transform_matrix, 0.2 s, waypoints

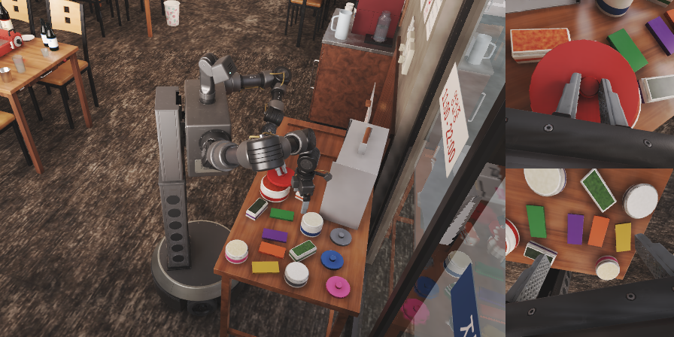R 384 -396 301, 0 0 -100, 0 -100 0, 110. L 405 -36 118, 29 -65 -71, -88 -47 6, 24. Base. Camera -28 -1447 1411, 15 74 -66, 99 -14 7
right matrix: 1.000 0.000 0.000 0.384 0.000 -1.000 0.000 -0.396 0.000 0.000 -1.000 0.301; gripper: 0.110
left matrix: 0.368 -0.882 0.293 0.405 -0.605 -0.466 -0.646 -0.036 0.706 0.061 -0.705 0.118; gripper: 0.024
base: 0.000 0.000 0.000

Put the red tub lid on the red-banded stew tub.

right matrix: 1.000 0.000 0.000 0.384 0.000 -1.000 0.000 -0.396 0.000 0.000 -1.000 0.300
left matrix: 0.379 -0.883 0.276 0.382 -0.599 -0.462 -0.654 -0.047 0.705 0.082 -0.705 0.104; gripper: 0.000
